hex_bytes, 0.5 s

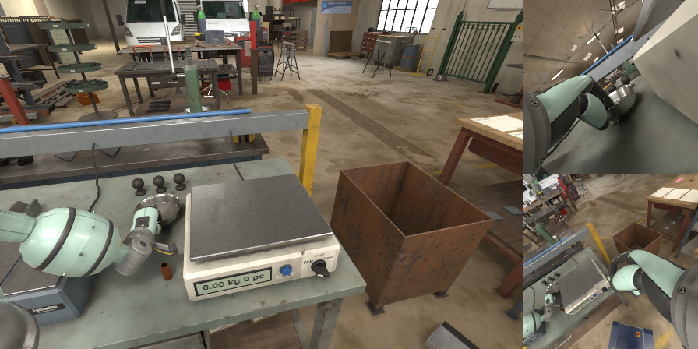R 262 42 171, -71 67 22, 52 28 81, 0, tips 33 78 95, 29 110 121, 6 40 64, -10 38 59. L -328 548 576, -15 79 59, 20 61 -77, 8, tips 15 -35 124, 21 -57 126, 4 -59 125, -13 -62 122. Camera 578, 0 54 84, 100 1 0

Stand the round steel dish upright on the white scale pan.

800800800800800800FF88008008008008008008008008008008008007FD8017F7800800800FF480278E7DD7F68427E88008337F9800800800
